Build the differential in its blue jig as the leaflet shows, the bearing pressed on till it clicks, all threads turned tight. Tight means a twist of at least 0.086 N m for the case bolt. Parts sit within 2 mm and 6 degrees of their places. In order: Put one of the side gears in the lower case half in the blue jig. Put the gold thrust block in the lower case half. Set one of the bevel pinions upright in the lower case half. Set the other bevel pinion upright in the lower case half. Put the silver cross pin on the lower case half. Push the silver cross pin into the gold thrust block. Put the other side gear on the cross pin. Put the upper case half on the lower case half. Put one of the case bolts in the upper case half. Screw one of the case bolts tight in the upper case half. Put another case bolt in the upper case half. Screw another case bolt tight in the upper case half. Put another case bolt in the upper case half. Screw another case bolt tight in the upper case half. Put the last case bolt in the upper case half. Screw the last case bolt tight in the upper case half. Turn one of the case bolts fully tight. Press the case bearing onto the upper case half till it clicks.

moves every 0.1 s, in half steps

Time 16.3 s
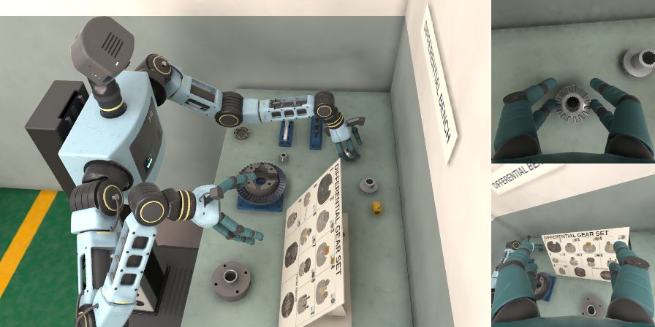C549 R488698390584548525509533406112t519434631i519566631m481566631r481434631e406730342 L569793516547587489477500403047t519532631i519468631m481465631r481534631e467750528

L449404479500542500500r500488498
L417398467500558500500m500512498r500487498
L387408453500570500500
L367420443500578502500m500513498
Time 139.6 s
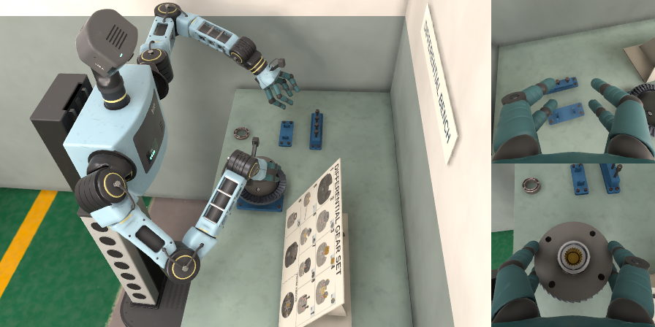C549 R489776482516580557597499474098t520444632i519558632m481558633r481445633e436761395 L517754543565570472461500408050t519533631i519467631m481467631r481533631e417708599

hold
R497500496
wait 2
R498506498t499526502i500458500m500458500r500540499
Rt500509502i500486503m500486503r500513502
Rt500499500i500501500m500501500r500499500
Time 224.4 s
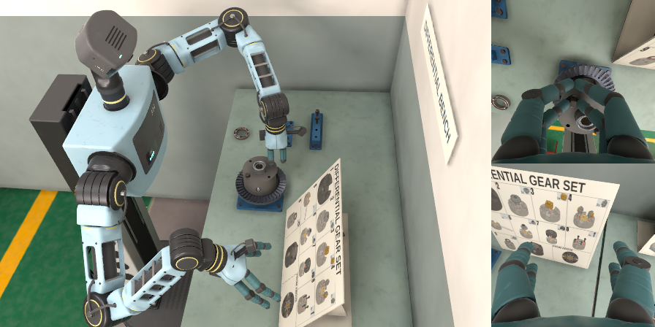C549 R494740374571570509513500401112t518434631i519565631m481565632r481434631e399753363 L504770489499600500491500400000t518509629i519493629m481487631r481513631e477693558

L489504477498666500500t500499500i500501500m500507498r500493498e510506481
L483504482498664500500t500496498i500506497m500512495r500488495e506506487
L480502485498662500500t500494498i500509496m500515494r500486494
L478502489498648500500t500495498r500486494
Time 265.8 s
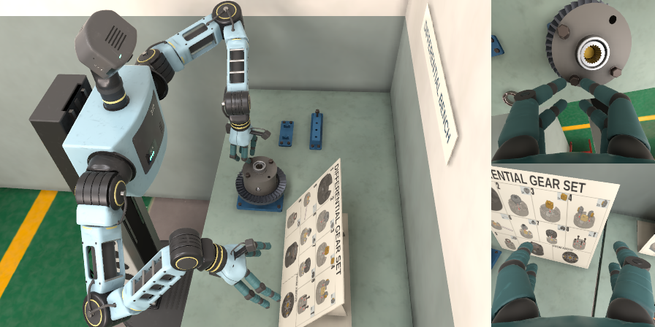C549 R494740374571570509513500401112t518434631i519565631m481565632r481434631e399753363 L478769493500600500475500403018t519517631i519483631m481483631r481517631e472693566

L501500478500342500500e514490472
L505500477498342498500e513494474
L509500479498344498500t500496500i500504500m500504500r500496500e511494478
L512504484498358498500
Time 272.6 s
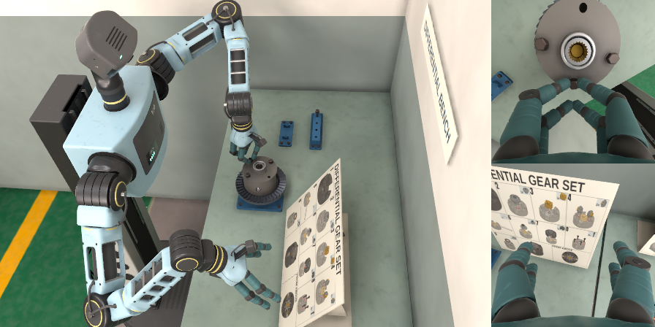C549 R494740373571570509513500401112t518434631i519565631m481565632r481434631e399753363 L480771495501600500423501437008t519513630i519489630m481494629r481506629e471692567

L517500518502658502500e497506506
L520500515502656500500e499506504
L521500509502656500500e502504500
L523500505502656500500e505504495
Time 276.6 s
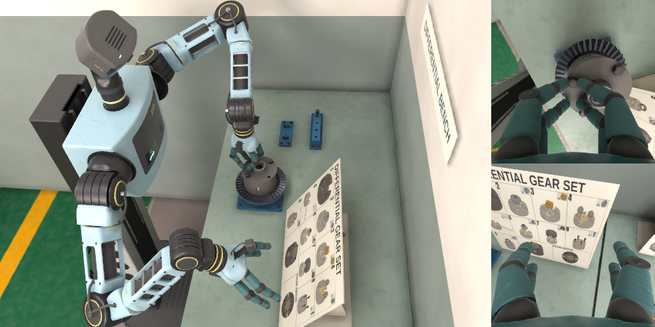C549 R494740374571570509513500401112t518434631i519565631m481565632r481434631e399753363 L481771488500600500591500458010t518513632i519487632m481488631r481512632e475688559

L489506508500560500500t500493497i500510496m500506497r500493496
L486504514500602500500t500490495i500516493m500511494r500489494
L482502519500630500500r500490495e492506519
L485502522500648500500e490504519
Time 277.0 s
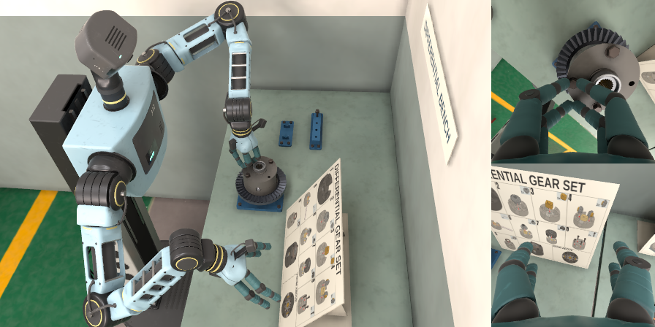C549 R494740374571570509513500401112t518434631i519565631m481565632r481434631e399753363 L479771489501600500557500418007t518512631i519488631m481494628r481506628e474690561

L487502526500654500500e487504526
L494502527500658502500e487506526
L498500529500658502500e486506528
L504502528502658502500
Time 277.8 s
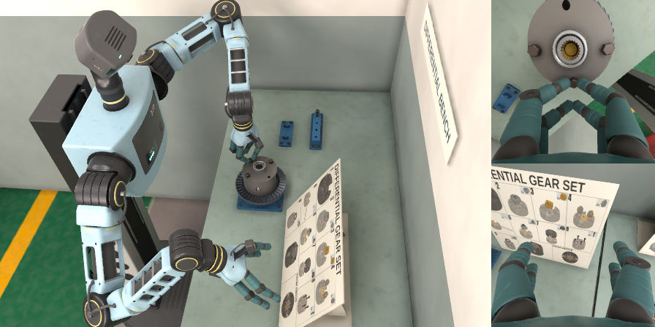C549 R493740373571570509513500401112t518434631i519565631m481565632r481434631e399753363 L481771496501600500411500454007t519512631i519489631m481494628r481506628e471691568

L522502513502658500500
L523502507502660500500
L522500501502660500500e507502489
L522502497502660500500e509504489
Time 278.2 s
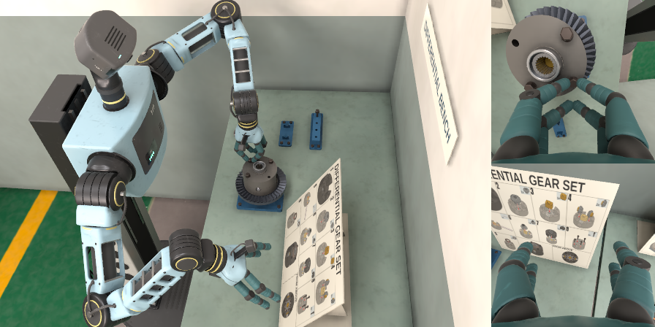C549 R493740373571570509513500401112t518434631i519565631m481565632r481434631e399753363 L484771496500600500407501537008t519512630i519488631m481494628r481506628e470692568

L519502493502656500500e510502487
L515502490502642500500e512502484
L511500490502622500500t500493498i500511496m500504498r500495498e510502487
L507498493502584500500t500498499i500504498m500502499r500498499e508500487
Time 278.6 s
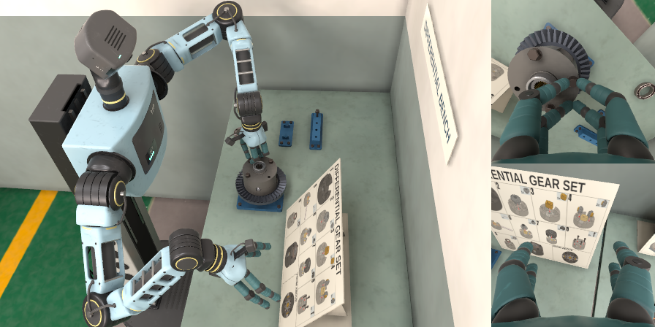C549 R493740374571570509513500401112t518434631i519565631m481565632r481434631e399753363 L487771494501600500456500590009t519512631i519487631m481494628r481506628e472692566

L504496497500548500500t500501500i500499500m500499500r500501500
L500496500500522500500t500503500i500498500m500497500r500503500
L498496502t500504500i500498499m500496500r500504500
Lm500497500
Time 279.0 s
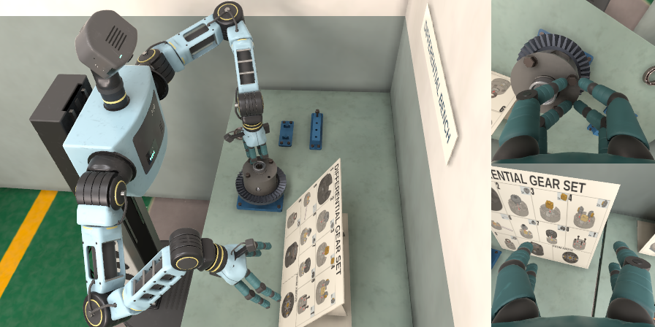C549 R494740374571570509513500401112t518434631i519565631m481565632r481434631e399753363 L487771494500600500469500595015t519516631i519484631m481490628r481509628e472692565

Lt500501500
hold
hold
L497496506500468500500
L493492511500434500500
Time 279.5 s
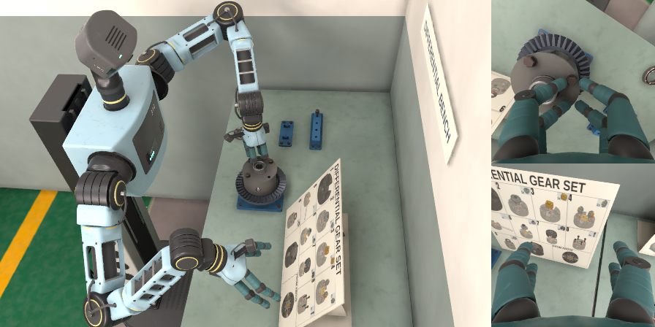C549 R494740374571570509513500401112t518434631i519565631m481565632r481434631e399753363 L487770494500600500467500594016t519516631i519484630m481489628r481510628e472692565

L488492516500394500500m500499500r500501500e490492513
L484494516500370500500t500501500i500499500m500496501r500504501e490492513
L480496515500354498500i500499501m500495502r500505502e490492513
L475498511500348498500m500495502r500505502e491494511
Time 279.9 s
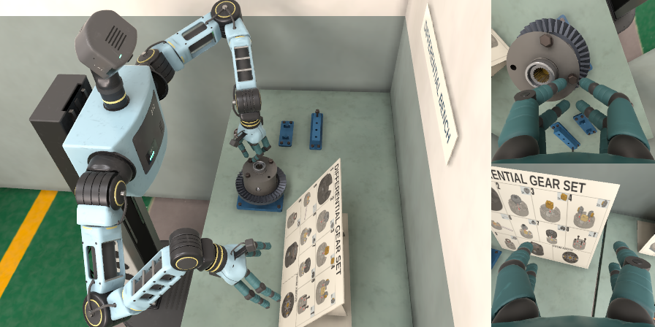C549 R494740374571570509513500401112t518434631i519565631m481565632r481434631e399753363 L486769496500600500417500556017t519516631i519483630m481487629r481513629e471691567

L473500508498344500500r500504502e493494507
L474500503498342500500t499501500m500497501
L473500497498342500500r500502501
L475500493500344500500
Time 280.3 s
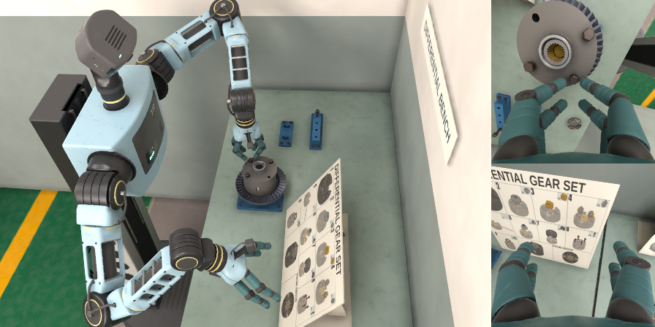C549 R494740374571570509513500401112t518434631i519565631m481565632r481434631e399753363 L482769497501600500403501475019t519517631i519483631m481483631r481516631e470690568

L478500487500344500500e508492485
L482500484500344500500e510488481
L485498480498342500500e509486479
L489498477498342498500
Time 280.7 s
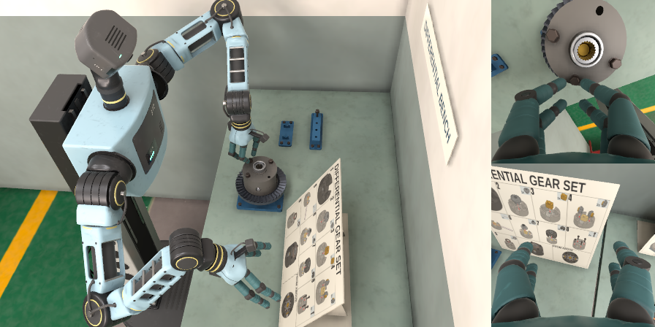C549 R494740374571570509513500401112t518434631i519565631m481565632r481434631e399753363 L479769494500600500455500411019t518518631i519483631m481483631r481517631e471689566

L495498476500342498500
L501500478500344500500
L505500479498344500500e511492476
L510500481498346500500t500496500i500505500m500504500r500495500e510490472
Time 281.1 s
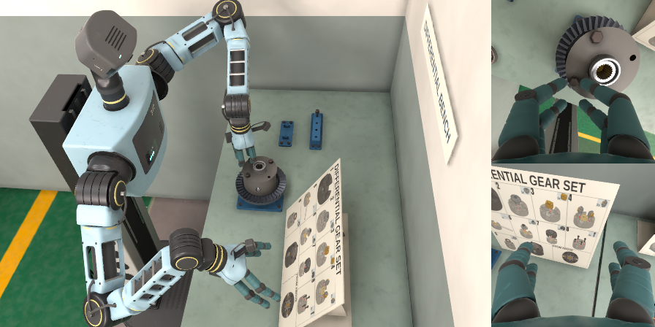C549 R494740374571570509513500401112t518434631i519565631m481565632r481434631e399753363 L479769490500600500538500407019t518518631i519483631m481483631r481517631e473688562

L512504484498358498500
L513508488500378500500t500496500i500505500m500504500r500495500
L507510493500418500500t500496500i500505500m500504500r500496500
L504510497500460500500t501500500i500501500m500501500r500499500
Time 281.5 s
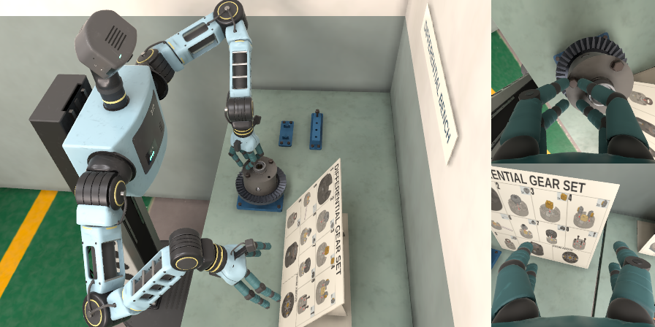C549 R494740374571570509513500401112t518434631i519565631m481565632r481434631e399753363 L481770488500600500588500453010t518513631i519487631m481487631r481512631e474687559

L496508503500514500500t500497499i500506497m500505498r500494498
L489506508500560500500t500495497i500511495m500508496r500491496
L485502512500602500500t500493497i500512495m500509496r500491496e496504513
L484502518500630500500t500492497i500513495m500508497r500491496e492504517
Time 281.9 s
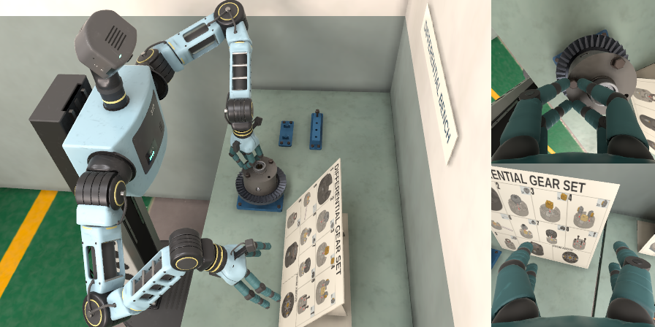C549 R494740374571570509513500401112t518434631i519565631m481565632r481434631e399753363 L480771488500600500577500437008t519513630i519488631m481492628r481506629e474688559

L485500522500646500500i500513494m500507497e489504522
L487500524500654500500t500492497i500514494m500508497r500492496e489508522
L493500525500656500500e487508526
L498500527502658500500e488508528
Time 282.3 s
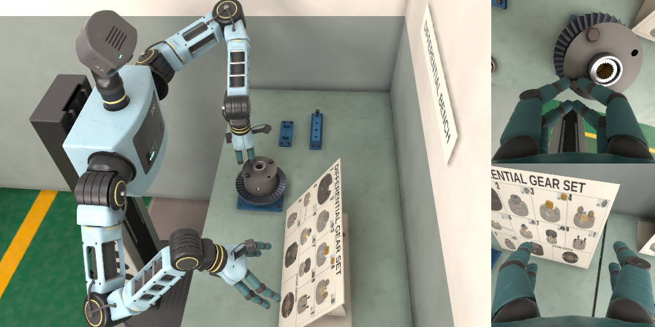C549 R494740374571570509513500401112t518434631i519565631m481565632r481434631e399753363 L479771492501600500508500400009t520513630i519488631m481493628r481505628e473689563

L501502526502658500500e489508522
L505502524502658500500t498491497i501518492e489508524
L511502521502658502500e492508517
L522502515500660502500e494510513
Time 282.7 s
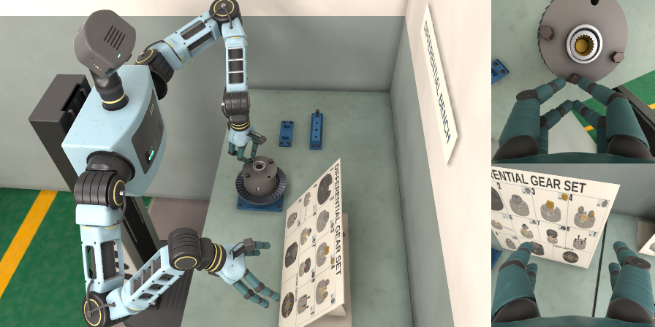C549 R493740374571570509513500401112t518434631i519565631m481565632r481434631e399753363 L478771497501600501431501428014t519512630i519482633m481493629r481505628e470690567

L531502504500660502500e499510506
L533502492498660500500r500492496e500508502
L529500478498662500500i500518493m500508496r500491496e505506495
L524498465498662500500t500499500i500516494m500509496e510504487
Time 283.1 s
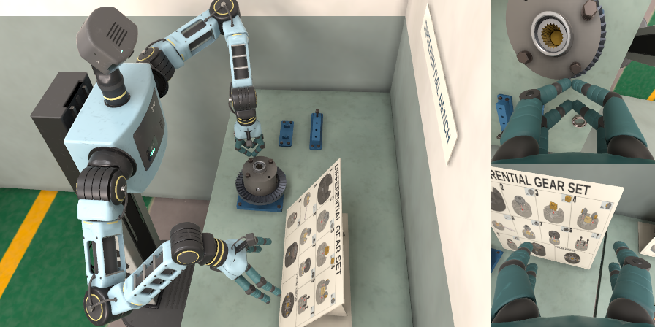C549 R494739376570570509513499401112t518434631i519565631m481565632r481434631e399753363 L484772502501600501400500504000t518505627i519492629m481493629r481505628e469691569

L518498455498662500500e514504482
L516498472500658500500t500497499
L506500473498644502500
L499500476500624500500t501495498i500508496m500507497r500493497
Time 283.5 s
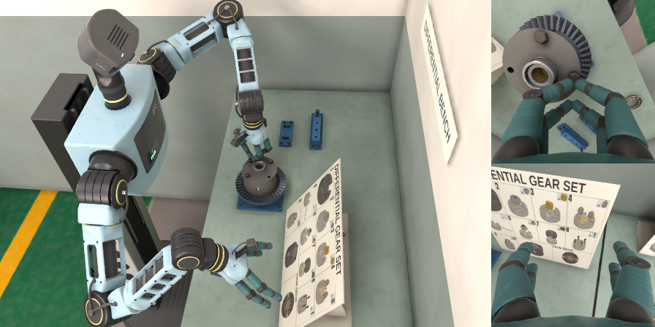C549 R494740374570570509513500401112t518434631i519565631m481565632r481434631e398753363 L488771496501600500437500578000t518509629i519494629m481493628r481505629e472691566

L493496481500584500500t500498499i500503499m500502499r500498499
L486492488500544500500t500502500i500498500m500499500r500501500
L481484496500496500500t500505501i500496501m500497500r500503500
L480476503500458500500t500506501i500494500m500495500r500505500
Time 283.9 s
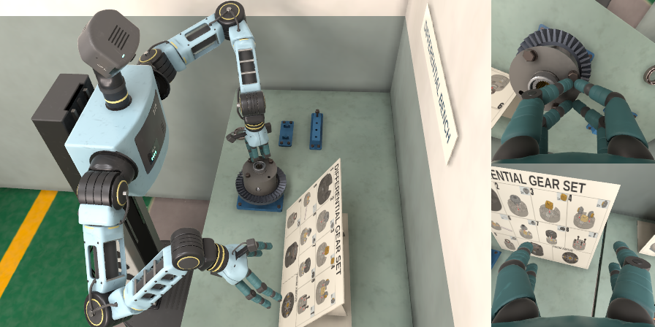C549 R494740374570570509513500401112t518434631i519565631m481565632r481434631e398753363 L489770494501600500467500594002t518510629i519491630m481492629r481507629e472692565

L479472511500422500500t500510501i500490501m500492501r500509501e489484510
L488470514500404500500t500507502i500490501m500492502r500509502e486480514
L496478513498420500500t500504501i500493501m500493502r500508502
hold
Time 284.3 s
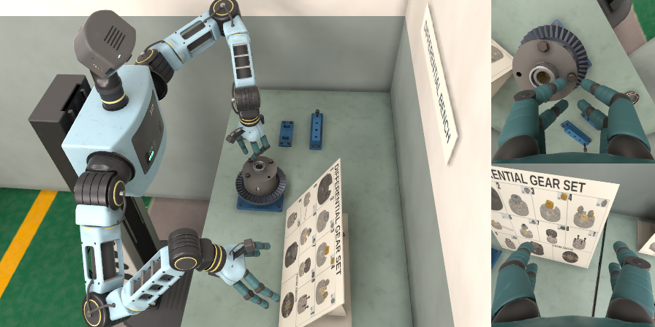C549 R493740374571570509513500401112t518434631i519565631m481565632r481434631e399753363 L486766495501600500430500572020t518519631i519482631m481484630r481515630e470689567

Lm500497501r500503501
Lt501500500r500502500
hold
hold
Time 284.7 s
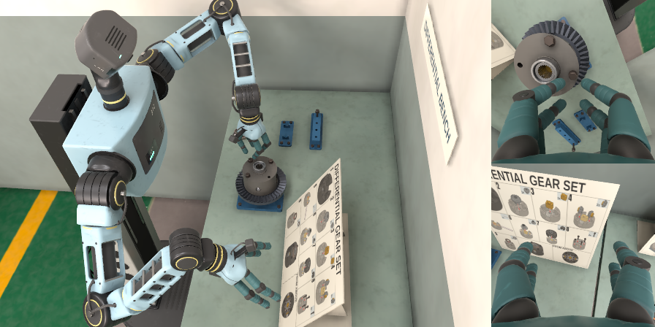C549 R493740374571570509513500401112t518434631i519565631m481565632r481434631e399753363 L486765496501600500424501565021t519519631i519481631m481482631r481518631e470689568

L501498506500492500500t500502500i500498500m500497500r500503500
L506496513500484500500
L516494526500466500500t500502500m500498500r500502500
L525492539500448500500
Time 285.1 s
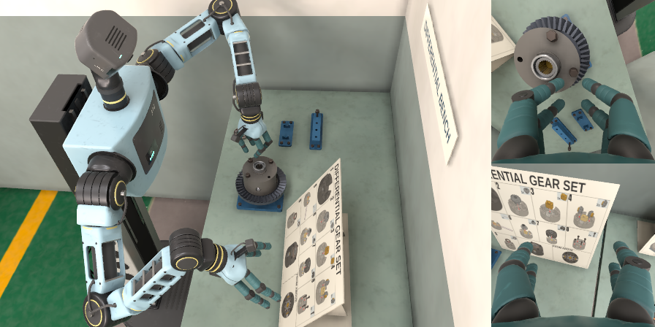C549 R494740374571570509513500401112t518434631i519565631m481565632r481434631e399753363 L487765497501600500419501559024t519520631i519480631m481479631r481521631e469689569

L540494555500430500500
L552496570500414500500
L561500583500404500500e467508541
L566504588500400500500
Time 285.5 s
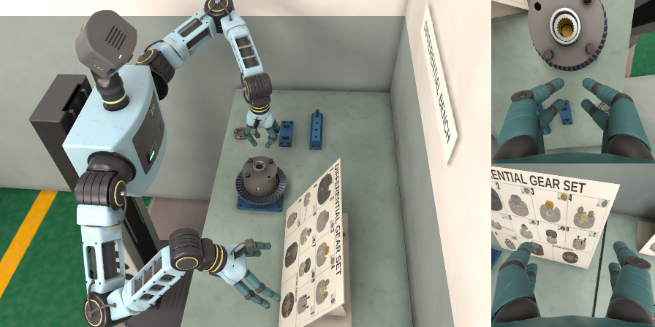C549 R494740374571570509513500401112t518434631i519565631m481565632r481434631e399753363 L495764507500600500402500521025t519521631i519479631m481479631r481521631e465691575

L567508592500398500500
L569510594500398500500
L569514596502396498500
L572516597502396498500
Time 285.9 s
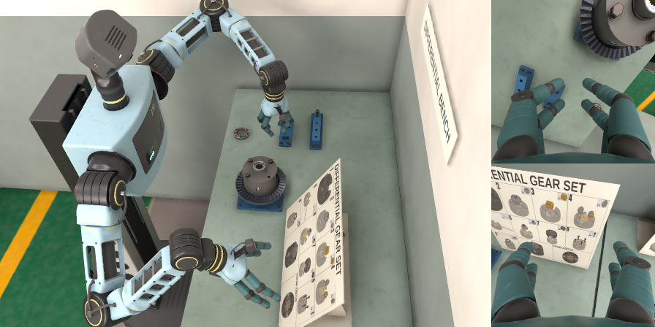C549 R494740374571570509513500401112t518434631i519565631m481565632r481434631e399753363 L506766521500600499406499465025t519521631i519479631m481479631r481521631e460693580

L572520597502396498500e489510512
L572522597502398500500e497516506
L572524597502398500500e501522504
L572528597502398498500e506522499
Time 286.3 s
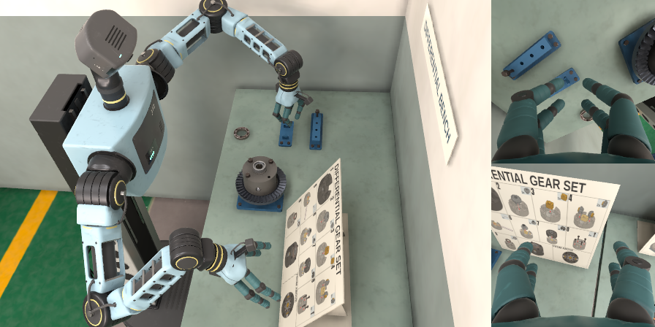C549 R494740374571570509513500401112t518434631i519565631m481565632r481434631e399753363 L518769536499600500439499420025t519521631i519479631m481479631r481521631e459696582

L572532597502398498500
L572536597502398498500
L571540593502400498500
L566544588502406498500
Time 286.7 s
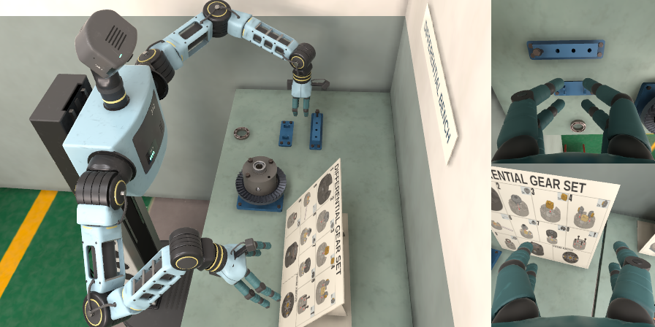C549 R494740374571570509513500401112t518434631i519565631m481565632r481434631e399753363 L529775551499600499491499400025t519521631i519479631m481479631r481521631e461699580

L556544575502418498500
L546542560502430498500
L534534542502450498500
L522526529502466498500
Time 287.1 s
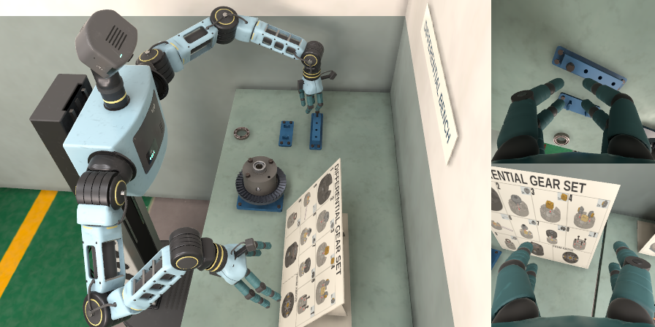C549 R494740374571570509513500401112t518434631i519565631m481565632r481434631e399753363 L538782562499600499532500405025t519521631i519479631m481479631r481521631e466703576

L512516515502480498500
hold
L500502502
hold
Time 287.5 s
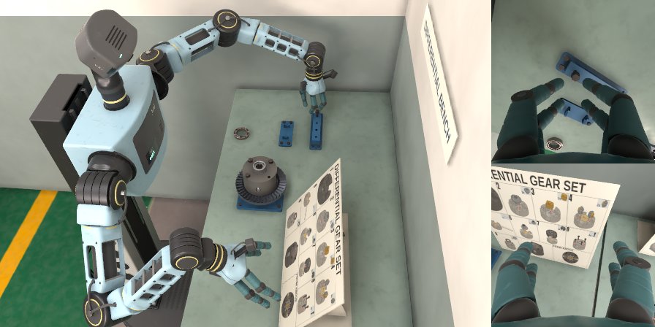C549 R494740374571570509513500401112t518434631i519565631m481565632r481434631e399753363 L539784564500600500540500408025t519521631i519479631m481479631r481521631e467704575

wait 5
L498498498
hold
hold
L497506496
L497514492500498500500m500501500r500499500
L499526492t500495499i500507498m500508498r500493498
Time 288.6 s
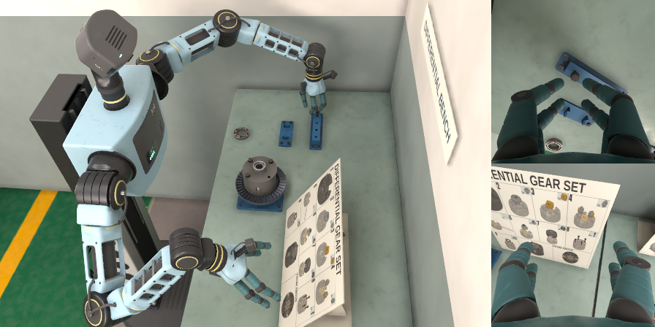C549 R494740374571570509513500401112t518434631i519565631m481565632r481434631e399753363 L539785564500600500540500408025t519521631i519479631m481479631r481521631e467705575

L499532492500496498500t500499500i500500501m500501500r500499500
L499530496t500494498i500509497m500510497r500491497
L498524498t500497501i500502501m500503501r500498501
Li500503501m500503501r500497501
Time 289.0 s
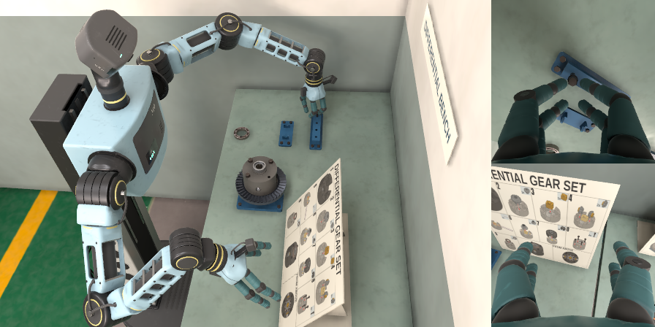C549 R494740374571570509513500401112t518434631i519565631m481565632r481434631e399753363 L540790563500600500542500409015t519516630i519485630m481486630r481515629e468707574

L498506500500500500500t500498501i500501501m500502501r500499501
Lt500495500i500503501m500504501r500497501
Lt500495500i500505500r500496500
Lt500499500i500501500m500501500r500499500
